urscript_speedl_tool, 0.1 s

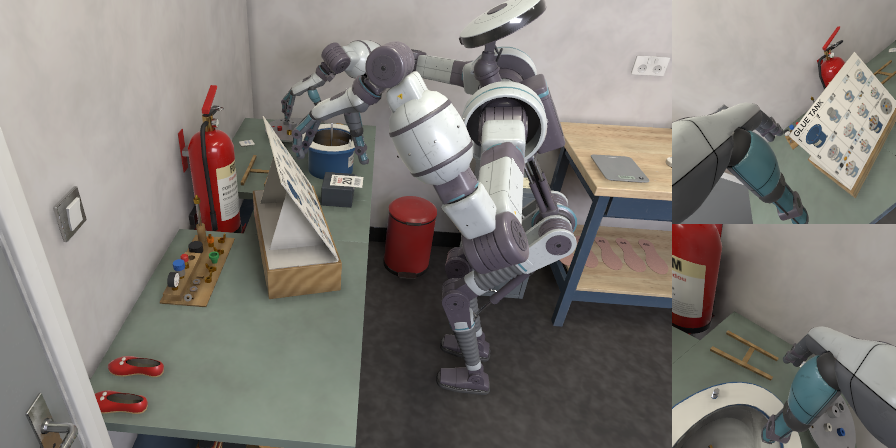R -102 793 1906, 0 100 1, -99 0 16, 109, tips 22 -6 153, 30 121 156, 6 127 155. L 8 542 1091, -1 100 0, 97 1 -24, 119, tips 21 14 152, 30 -130 154, 6 -130 154. Base. Camera 1006, 2 56 83, 100 -3 0

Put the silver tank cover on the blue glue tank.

speedl(in_tool([-0.163, 0.084, -0.020, -0.01, -0.01, 0.69]), a=5) # right
rq_move(58) # right
set_thumb([-0.004, 0.038, 0.002]) # right
set_index([-0.001, -0.018, 0.002]) # right
set_middle([0.000, -0.035, 0.003]) # right
speedl(in_tool([0.000, 0.000, 0.000, 0.00, 0.00, 0.00]), a=5) # left
rq_move(0) # left
set_thumb([0.000, 0.000, 0.000]) # left
set_index([0.000, 0.000, 0.000]) # left
set_middle([0.000, 0.000, 0.000]) # left
set_base([0.000, 0.000, 0.00])
